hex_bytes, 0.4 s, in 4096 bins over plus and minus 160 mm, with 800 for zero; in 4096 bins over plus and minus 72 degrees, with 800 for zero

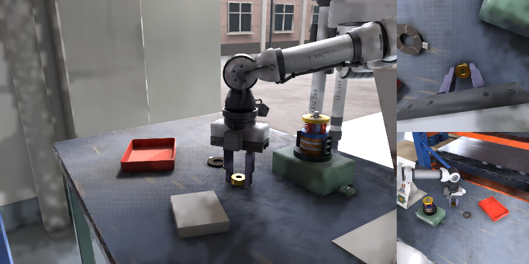R 79 295 593, 0 100 0, 88 0 -47, 32. Base. Camera 311, -1 30 95, 100 3 0

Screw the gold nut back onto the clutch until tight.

7FD7FF60F7FF7FF6DAC1A800800800
